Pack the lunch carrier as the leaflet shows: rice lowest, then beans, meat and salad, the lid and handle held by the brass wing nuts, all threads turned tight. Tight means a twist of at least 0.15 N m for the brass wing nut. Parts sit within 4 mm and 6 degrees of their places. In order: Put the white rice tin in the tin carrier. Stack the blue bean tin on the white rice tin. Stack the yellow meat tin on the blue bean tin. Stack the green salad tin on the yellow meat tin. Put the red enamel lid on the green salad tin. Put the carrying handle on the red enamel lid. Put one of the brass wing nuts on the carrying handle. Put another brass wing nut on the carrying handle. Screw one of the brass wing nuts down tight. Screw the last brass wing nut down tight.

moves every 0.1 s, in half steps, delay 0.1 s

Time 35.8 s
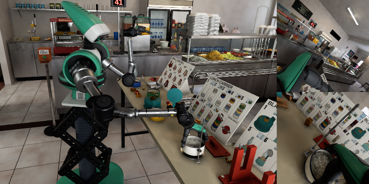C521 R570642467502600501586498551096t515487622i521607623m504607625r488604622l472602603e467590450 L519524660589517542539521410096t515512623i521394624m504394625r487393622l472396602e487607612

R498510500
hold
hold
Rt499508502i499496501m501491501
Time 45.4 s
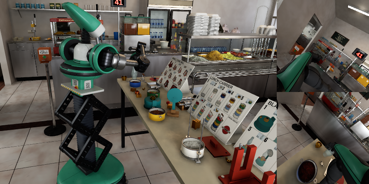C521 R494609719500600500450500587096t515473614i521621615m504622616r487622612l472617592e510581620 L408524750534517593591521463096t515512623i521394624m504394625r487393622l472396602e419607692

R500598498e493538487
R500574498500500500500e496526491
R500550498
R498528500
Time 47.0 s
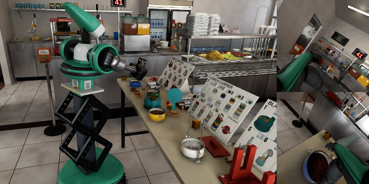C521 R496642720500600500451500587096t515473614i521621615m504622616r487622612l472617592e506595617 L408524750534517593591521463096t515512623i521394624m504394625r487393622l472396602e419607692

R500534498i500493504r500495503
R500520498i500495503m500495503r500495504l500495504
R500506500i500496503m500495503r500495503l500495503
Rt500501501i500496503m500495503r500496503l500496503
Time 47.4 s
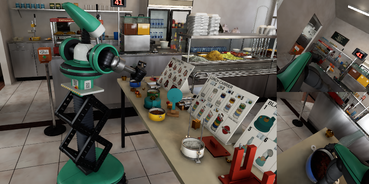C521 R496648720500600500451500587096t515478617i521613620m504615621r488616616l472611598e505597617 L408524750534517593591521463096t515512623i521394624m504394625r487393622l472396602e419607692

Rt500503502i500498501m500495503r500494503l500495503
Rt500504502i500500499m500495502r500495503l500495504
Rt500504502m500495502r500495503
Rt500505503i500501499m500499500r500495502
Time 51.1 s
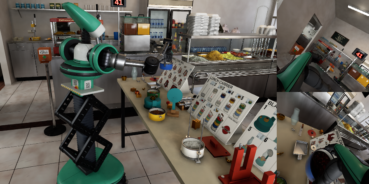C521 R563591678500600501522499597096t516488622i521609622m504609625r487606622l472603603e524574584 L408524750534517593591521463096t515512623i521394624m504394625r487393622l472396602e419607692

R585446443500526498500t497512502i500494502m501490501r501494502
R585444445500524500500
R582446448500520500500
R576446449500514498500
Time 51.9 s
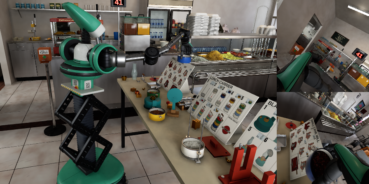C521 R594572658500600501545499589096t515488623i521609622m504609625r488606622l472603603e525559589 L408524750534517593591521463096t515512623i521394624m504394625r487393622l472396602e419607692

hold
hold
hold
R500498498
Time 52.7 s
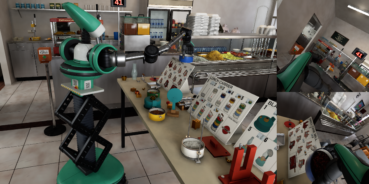C521 R596571655501600500546499589096t515488622i521609622m504609625r488606622l472603603e524556589 L410525749535517592590521462096t515512623i521394624m504394625r487393622l472396602e419607691

B482480477
B478476471
R497494494 B474471467
B471468463
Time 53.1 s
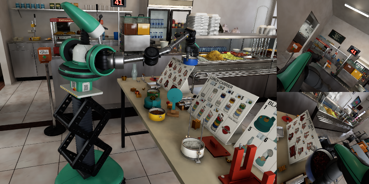C521 R600571629501600500552499585096t514487622i521609622m504609625r488606622l472603603e523556572 L420524736541517590587521456096t515512623i521394624m504394625r487393622l472396602e425607680

B468465459
B466464456
B464462454
Rt498511502r501493502 B463461453
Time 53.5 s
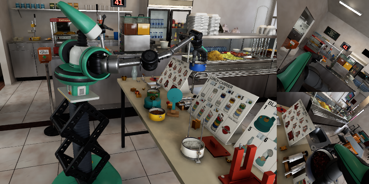C521 R601571587501600500562499578096t514487622i521609622m504609625r488606622l472603603e518556540 L436524714551517584582521446096t515512623i521394624m504394625r487393622l472396602e434607659

B463460453
B464460453
B464461454
B466463456
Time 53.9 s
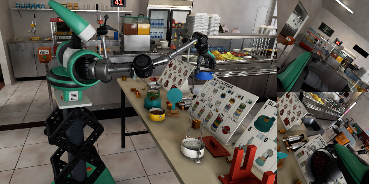C521 R597571538501600500572499569096t515488622i521609622m504609625r488606622l472603603e508556503 L450524687562517577574521436096t515512623i521394624m504394625r487393622l472396602e440607633

B468466459
B471468463
B474472467
B478476472
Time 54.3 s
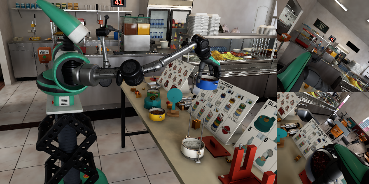C521 R587571498501600500580499561096t515488622i521609622m504609625r488606622l472603603e495556472 L458524662570517569566521428096t515512623i521394624m504394625r487393622l472396602e443607609

B482480476
B487484482
B492490488
B496495495
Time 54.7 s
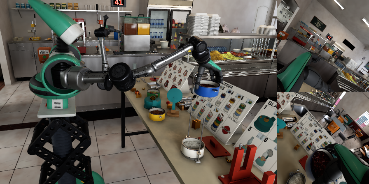C521 R580571476501600501583499555096t515488622i521609622m504609625r488606622l472603603e486556455 L462524648575517564561521424096t515512623i521394624m504394625r487393622l472396602e444607594

hold
Rt499511502m500489502
hold
hold
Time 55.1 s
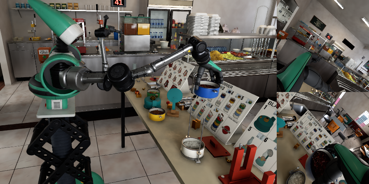C521 R580571475501600500583499555096t516488623i521609622m504609625r488606622l472603603e485556452 L463524648575517564561521423096t515512623i521394624m504394625r487393622l472396602e444607593

hold
R495512497
R496530499
R495550497
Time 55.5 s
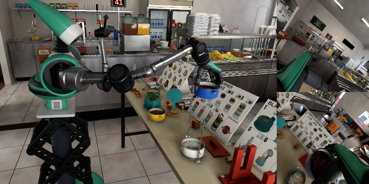C521 R580573474501600500583499555096t516488623i521609622m504609625r488606622l472603603e485557452 L462524648575517564561521423096t515512623i521394624m504394625r487393622l472396602e444607593

R495556495t496511502
R495550493500502500500
R493536497
R496518499
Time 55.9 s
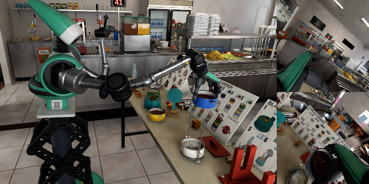C521 R579583474501600500584499555096t516488623i521609622m504609625r488606622l472603603e483565447 L463524648575517564561521423096t515512623i521394624m504394625r487393622l472396602e444607593

hold
R498496500
hold
R496496499
R488498490
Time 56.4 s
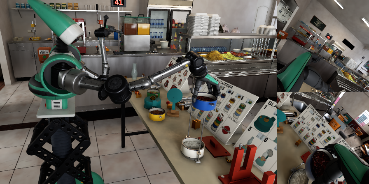C521 R579586474501600500584499554096t516487622i521609622m504609625r488606622l472603603e482567445 L462524648575517564561521423096t515512623i521394624m504394625r487393622l472396602e444607593

R476498480498502498500
R466500470
R461504465497504496500
R468518473
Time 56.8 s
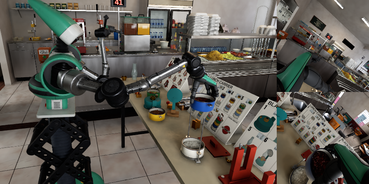C521 R575586470502600499584499554096t516487622i521609622m504609625r488606622l472603603e479569440 L463524648575517564561521423096t515512623i521394624m504394625r487393622l472396602e444607593

R479530484t495511502m501489502
R491538496
R498538498
R500532502
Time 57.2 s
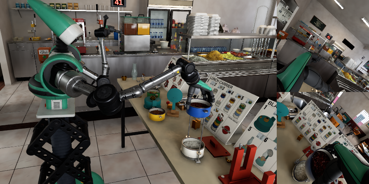C521 R570592466503600498585498553096t515487622i521609622m504609625r488606622l472603603e473573432 L462524648575517564561521423096t515512623i521394624m504394625r487393622l472396602e443607593

R498522500
R498508500
hold
Rt498512502m501489501
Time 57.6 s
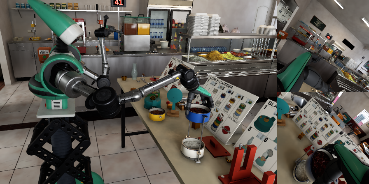C521 R570597466503600499585498553096t514487622i521609622m504609625r488606622l472603603e472575432 L462524648575517564561521423096t515512623i521394624m504394625r487393622l472396602e444607593

hold
R498498500
R498500500
R500504502
R500506502
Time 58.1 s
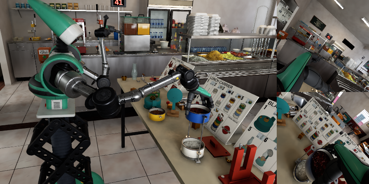C521 R570598466503600499585498553096t515488623i521609622m504609625r488606622l472603603e472575432 L462524648575517564561521423096t515512623i521394624m504394625r487393622l472396602e444607593

R500508502
R498508500
R498510500e495496493
Re497496494
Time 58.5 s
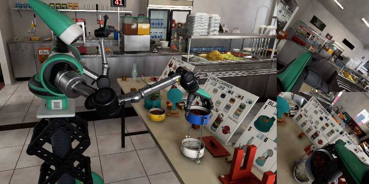C521 R570600466503600498585499553096t516488623i521609622m504609625r488606622l472603603e472576432 L462524648575517564561521423096t515512623i521394624m504394625r487393622l472396602e444607593

hold
R500496500
hold
R498500500
R498512500
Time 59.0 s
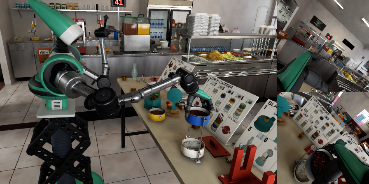C521 R570601466503600499585498553096t516488623i521609622m504609625r488606622l472603603e472575431 L462524648575517564561521423096t515512623i521394624m504394625r487393622l472396602e444607593

R498530500
R500550500
R500564500
R500574498
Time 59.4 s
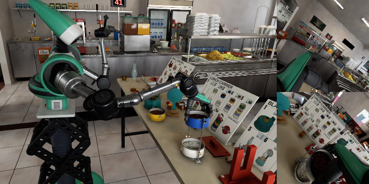C521 R570607466503600499585498553096t516488623i522609622m504609625r488607622l472603603e471577430 L462524648575517564561521423096t515512623i521394624m504394625r487393622l472396602e444607593

R500572500
R498570500
R498566500
R498554500
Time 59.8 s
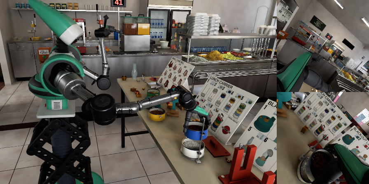C521 R570622466503600499585499553096t516488623i522609622m504609625r488607622l472603603e469582430 L463524648575517564561521423096t515512623i521394624m504394625r487393622l472396602e444607593

R500540500
R500528500
R498520500
R498510500
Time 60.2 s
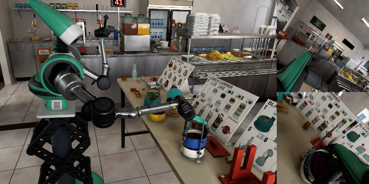C521 R570632466503600499585498553096t516488623i522609622m504609625r488607622l472603603e469585431 L462524648575517564561521423096t515512623i521394624m504394625r487393622l472396602e444607593

hold
R498502500498500500500
hold
hold
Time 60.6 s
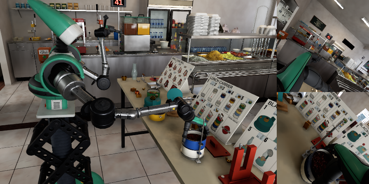C521 R570633466503600499585498552096t515488623i521609622m504610625r488607622l472603603e468586431 L462524648575517564561521423096t515512623i521394624m504394625r487393622l472396602e444607593

R498492502
R498484502
R500476502
R500472500
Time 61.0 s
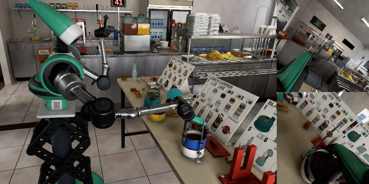C521 R570633466503600498585499553096t515488623i521609622m504610625r488607622l472603603e468586430 L462524648575517564561521423096t515512623i521394624m504394625r487393622l472396602e444607593

R498480500
R498490500
hold
hold
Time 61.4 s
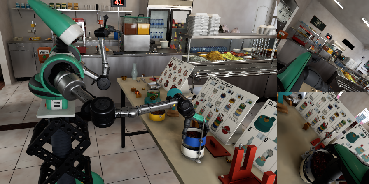C521 R570629466503600498585499553096t515488623i521609622m504610625r488607622l472603603e469585430 L462524648575517564561521423096t515512623i521394624m504394625r487393622l472396602e444607593

R500498498506500501500
R497502496511500504500
R497506494511500504500
R497510496507500503500
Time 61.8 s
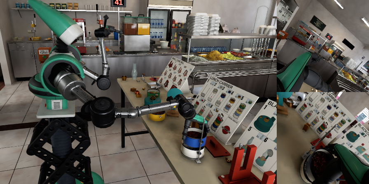C521 R570630466501600503585498552096t515488623i521609622m504610625r488607622l472603603e468585430 L462524648575517564561521423096t515512623i521394624m504394625r487393622l472396602e444607593

R500514498
R498516500
R498510500
hold
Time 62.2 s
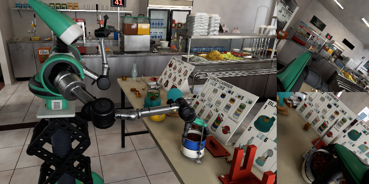C521 R570633466500600505585497552096t515488623i521609622m504610625r488607622l472603603e469586431 L462524648575517564561521423096t515512623i521394624m504394625r487393622l472396602e444607593

hold
R500500500t498505501i499497501m501494501r501496501
Rt500499500i500500501m500499500r500499500
Ri500501500m500501500r500501499l500501499
Rt500499500i500501499m500502499r500502499l500502499
Rt499500500i500502498m500502498r500503499l500503498
Rt500499500i500503498m500503498r500503499l500503498
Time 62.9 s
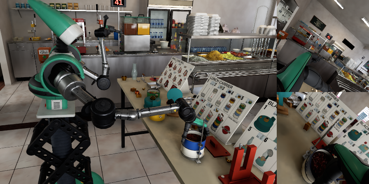C521 R570634466500600505585498552096t516485622i522611621m504611625r488608621l472604602e469586431 L462524648575517564561521423096t515512623i521394624m504394625r487393622l472396602e444607593

Rt500493496i500509493m500507495r500508495l501505496
Rt500486491i500513490m500510492r500509494l500512491
Rt499489493i499510492m500506494r500506495
Rt498495496i499504497m500502497r500505496l499506495
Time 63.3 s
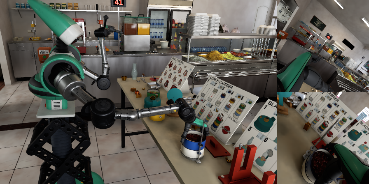C521 R570634466500600505585497552096t516478619i522620615m504618619r488616617l473608599e469586431 L462524648575517564561521423096t515512623i521394624m504394625r487393622l472396602e444607593

Rt500501499i500499501m500499500l499503497
Rt501502500i500497503
Ri500496504
Ri500496503
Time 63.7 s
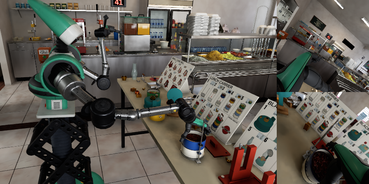C521 R570634466500600505585497552096t515475615i521623613m504620617r487620613l472616593e469586431 L462524648575517564561521423096t515512623i521394624m504394625r487393622l472396602e444607593

hold
Rt499499500
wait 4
R498490500
R498474500e501484494
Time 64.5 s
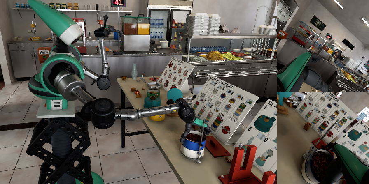C521 R570634466500600505585497552096t515474615i521619615m504620617r487621613l472617592e469586431 L462524648575517564561521423096t515512623i521394624m504394625r487393622l472396602e444607593

R500456498
R500444498
R498430500
R498410500
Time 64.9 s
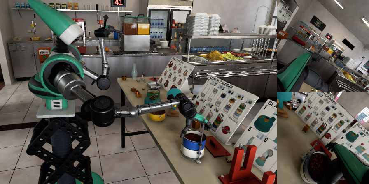C521 R570626466500600505585497552096t515474615i521619615m504620617r487621613l472617592e469583430 L462524648575517564561521423096t515512623i521394624m504394625r487393622l472396602e444607593

R500394500t500499499i500502499m500502499r500501499l500501499
R500386500
R498384502l500501499
R497384505
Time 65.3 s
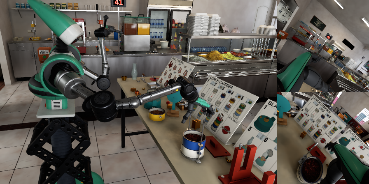C521 R570606466501600505585497552096t515474615i521620615m504621616r487621612l472617592e471577430 L462524648575517564561521423096t515512623i521394624m504394625r487393622l472396602e444607593

R488402531502500498500
R471434573501500494500e499484496
R460470608501498482500
R452496619501498465500
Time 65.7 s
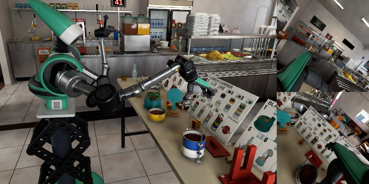C521 R567586473503600505585495552096t515474614i521621615m504621616r487621612l472618591e473572432 L462524648575517564561521423096t515512623i521394624m504394625r487393622l472396602e444607593

R451514615505498454500
R451522607509498449500
R453528605513496449500
R452534611517494450500
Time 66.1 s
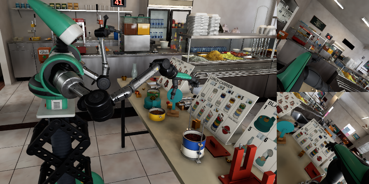C521 R559587496531595508580469552096t515474614i521621615m504621616r487622612l472618591e466576424 L462524648575517564561521423096t515512623i521394624m504394625r487393622l472396602e444607593

R451538617518492464500
R454542619513492485500
R461544615506494511500e540546561
R467548612496496533500e559530582
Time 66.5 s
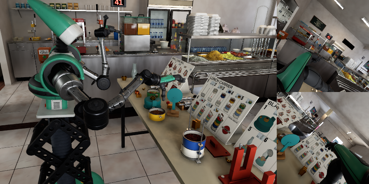C521 R549595519553583519567445551096t515474614i521621615m504622616r487622612l472618591e464585426 L462524648575517564561521423096t515512623i521394624m504394625r487393622l472396602e444607593

R471548605488496545500
R474552597481496550500
R475556592479496549500
R473568593478496545500
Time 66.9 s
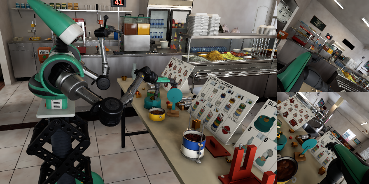C521 R542606541527595514577470556096t515474614i521621615m504622616r487622612l472618591e476590445 L462524648575517564561521423096t515512623i521394624m504394625r487393622l472396602e443607593

R475580584481498536500
R480582565486498523500
R486574541494500509500
R492558522
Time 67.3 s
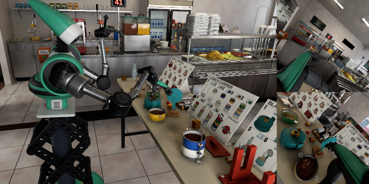C521 R536621557501600501580499560096t515474614i521621615m504622616r487622612l472618591e482592466 L462524648575517564561521423096t515512623i521394624m504394625r487393622l472396602e443607593

R496538509
hold
R500502500500500500500
hold
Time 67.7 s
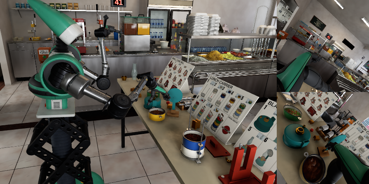C521 R534630560500600500581500559096t515474614i521621615m504622616r487622612l472618591e481596468 L462524648575517564561521423096t515512623i521394624m504394625r487393622l472396602e443607593

hold
R498516498e499500494
R495534497
R495546497
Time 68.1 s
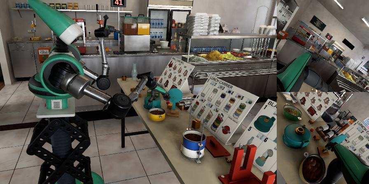C521 R534631560500600500581500559096t515474614i521621615m504622616r487622612l472618591e481595468 L462524648575517564561521423096t515512623i521394624m504394625r487393622l472396602e443607593

R498548498
R500546498
R500544498t500502502i500497502m500497502r500498502l500499501
R498538500t500505504i500495504m500495504r500495503l500497503
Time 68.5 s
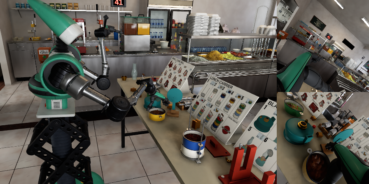C521 R534641560500600500581500559096t515474614i521621615m504622616r487622612l472618591e479599467 L462524648575517564561521423096t515512623i521394624m504394625r487393622l472396602e443607593

R498534500t500505503i500495504r500495504
R500520500i500495504m500495504r500495503l500497503
Ri500493504m500494503r500496503l500496503
Ri500492504m500494503r500495503l500496504
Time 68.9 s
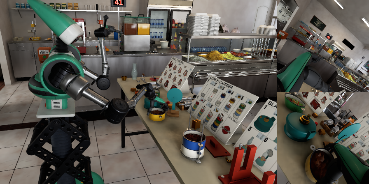C521 R534647560500600500581500559096t515479618i521616619m504616620r487616616l472615594e478601468 L462524648575517564561521423096t515512623i521394624m504394625r487393622l472396602e443607593

Rt500501501i500492504m500494503r500495503l500496504
Rt500502502i500499501m500495503r500495503l500495504
Rt501503502m500496502r500495503
Rt501504502m500495501r500495502l500494504
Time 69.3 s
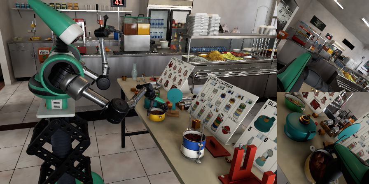C521 R534647560500600500581500559096t515480619i521610622m504609624r488610620l472609599e478601468 L462524648575517564561521423096t515512623i521394624m504394625r487393622l472396602e443607593

Rt500506503m500495501r500495501l500494503
Rt500503501i500496501m500501500r500495500
Rt500507502i500492503m500499500
Rt500513503i500490503m500497500
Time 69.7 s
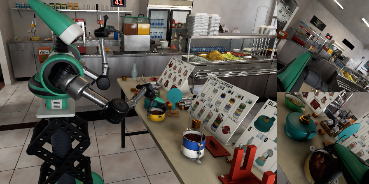C521 R534647560500600500581500559096t515482621i521611622m504607625r488604622l472601604e478601468 L462524648575517564561521423096t515512623i521394624m504394625r487393622l472396602e443607593

Rt500517504i500490504m500494501r500497501
R500498500t499515503r500495501
R500482500t499513503i499489504m501493502
R500464498t498513503i499487504m501493501
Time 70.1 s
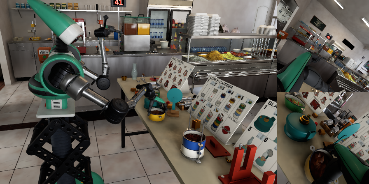C521 R534647560500600500581500559096t516486622i521610622m503607625r487604621l472601604e478601468 L462524648575517564561521423096t515512623i521394624m504394625r487393622l472396602e443607593

R495442493
R487428484
R475416466i499491503e509472460
R467414447e503470442
